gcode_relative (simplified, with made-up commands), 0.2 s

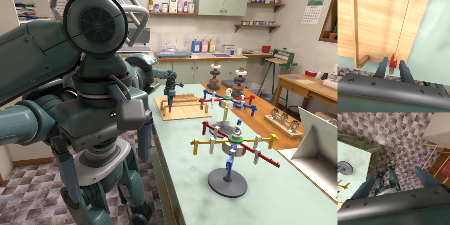R 331 -344 1291, -1 0 -100, -35 -94 0, 110. L -5 683 933, 0 0 -100, 58 -82 0, 32. Base. Camera 503 -538 1511, -35 83 -44, 92 40 3

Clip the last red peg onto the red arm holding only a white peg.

G4 P0
